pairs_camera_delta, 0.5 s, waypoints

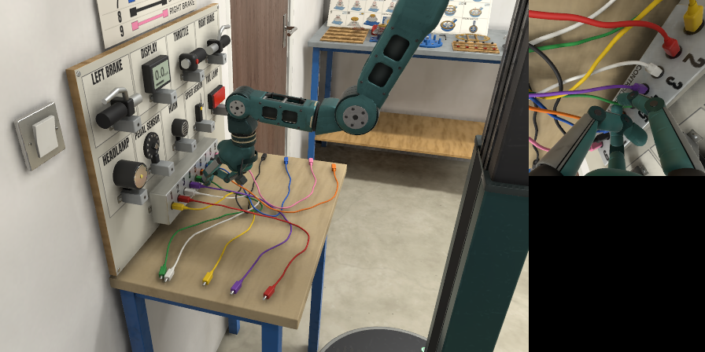R -138 13 1221, -60 59 54, -74 -66 -12, 18, tips 0 29 103, 8 5 151, -12 7 152. Base. Camera 1511, 0 -87 -50

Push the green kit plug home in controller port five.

position x=+0 y=-2 z=+0 rotation rx=+0.4 ry=-0.3 rz=+0.9 grip=+1 thumb thumb_x=+0 thumb_y=+0 thumb_z=+1 index index_x=+7 index_y=+4 index_z=+4 middle middle_x=+6 middle_y=-4 middle_z=-1 | base forward=+0 left=+0 turn_left=+0.0
